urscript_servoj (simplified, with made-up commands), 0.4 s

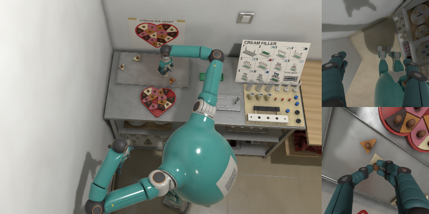R joints 57 103 -32 104 99 -85 -37, 445 -460 881, 0 -2 -100, 49 87 -2, 6, tips 0 -13 145, 12 11 146, -12 10 146. L joints 108 83 -39 137 -55 105 -3, 309 208 1023, 0 0 -100, 0 -100 0, 126, tips 0 75 145, 12 -74 147, -12 -74 147. Torso joints 388. Base. Camera -99 534 2661, 22 -38 -90, -86 -51 0
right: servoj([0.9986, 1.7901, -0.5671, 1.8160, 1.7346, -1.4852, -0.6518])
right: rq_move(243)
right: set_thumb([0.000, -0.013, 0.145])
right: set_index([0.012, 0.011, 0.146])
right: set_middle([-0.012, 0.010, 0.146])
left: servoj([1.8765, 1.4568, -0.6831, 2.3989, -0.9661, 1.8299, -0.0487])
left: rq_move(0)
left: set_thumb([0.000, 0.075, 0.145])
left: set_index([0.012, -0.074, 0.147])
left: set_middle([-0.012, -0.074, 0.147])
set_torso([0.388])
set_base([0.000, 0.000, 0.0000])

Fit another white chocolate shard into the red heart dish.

right: servoj([1.1709, 1.6642, -0.6108, 2.0942, 1.6853, -1.5723, -0.2261])
right: rq_move(255)
right: set_thumb([0.000, -0.004, 0.141])
right: set_index([0.012, 0.003, 0.143])
right: set_middle([-0.012, 0.003, 0.143])
left: servoj([1.8868, 1.4569, -0.6786, 2.3956, -0.9582, 1.8353, -0.0459])
set_torso([0.386])
set_base([0.000, 0.000, -0.0002])
